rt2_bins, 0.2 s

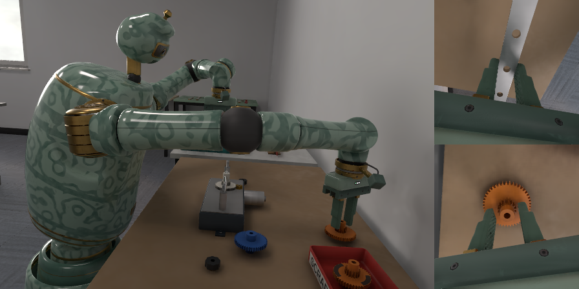R 720 -211 44, 0 -1 -100, -89 -46 1, 32. L 421 212 170, 0 0 -100, -100 9 0, 24. Base. Camera 392 -892 383, 2 97 -23, 100 -1 5

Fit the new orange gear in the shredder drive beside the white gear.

0 128 128 128 128 128 128 255 128 128 128 128 128 128 255 128 128 128
